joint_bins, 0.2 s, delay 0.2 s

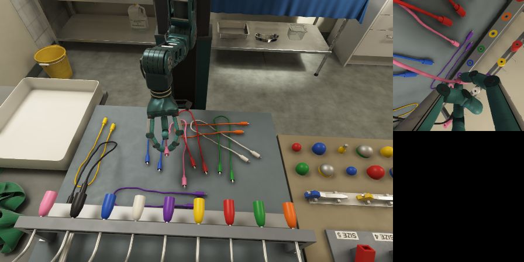R joints 11 -13 124 3 -103 -19, 417 -18 974, 74 13 -66, 65 11 75, 21, tips 0 30 106, 11 7 149, -12 7 150. Torso joints 824. Base. Camera 780 68 1526, -61 0 -79, -3 100 3

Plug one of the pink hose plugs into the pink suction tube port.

178 122 147 176 124 82 30 128 128 128 128 128 128 128 128 128 128 128 128 128
